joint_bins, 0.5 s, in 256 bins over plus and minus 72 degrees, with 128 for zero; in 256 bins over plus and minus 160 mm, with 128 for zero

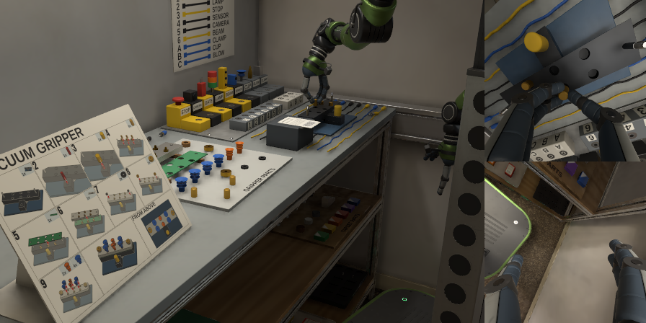R joints 14 -34 74 14 -48 16, 147 -236 720, 44 -24 -87, 64 -60 49, 126, tips 0 -75 146, 12 74 147, -12 74 147. L joints -36 25 60 -34 -95 -74, 530 -43 948, -2 -8 -100, 34 94 -8, 5, tips 0 12 145, 12 -10 147, -12 -11 147. Torso joints 823. Base. Camera -642 1526 1440, 65 -67 -35, -71 -70 1

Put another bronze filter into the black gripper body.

128 128 128 128 128 128 255 128 128 128 128 128 128 128 128 128 128 128 125 129 131 130 0 128 128 128 128 128 128 128 128 128 128 128 128 128
